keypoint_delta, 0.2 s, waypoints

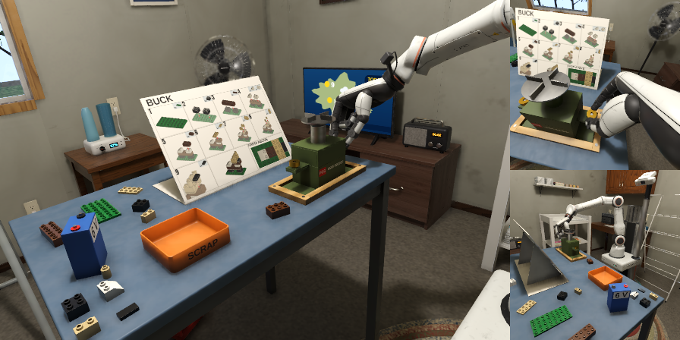R 223 302 936, -40 87 -28, -59 -1 81, 8, tips 22 45 177, 22 87 178, 9 62 95, -14 58 84, -30 57 76. Base. Camera 398, -3 37 93, 100 9 0

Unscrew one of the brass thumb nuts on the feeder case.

R484500516530501483529501460t500519495i503481494m500500496r499501496l500501497 B500500500
